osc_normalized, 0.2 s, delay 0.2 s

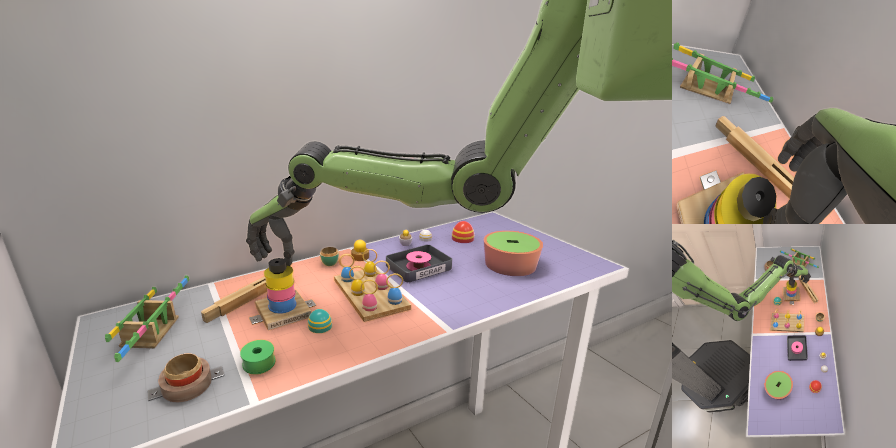R 592 -250 114, 0 0 -100, 97 -26 0, 52, tips 12 11 124, 21 78 126, 4 78 125, -12 79 122. Base. Camera 236 452 498, 27 -88 -38, -96 -27 -6

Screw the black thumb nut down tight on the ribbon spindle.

[-0.017, 0.007, 0.000, -0.067, 0.017, 0.113, -0.07, -0.002, 0.019, 0.000, 0.000, 0.000, 0.000, 0.000, 0.000, 0.000, 0.000, 0.000, 0.000, 0.000, 0.000, 0.000]
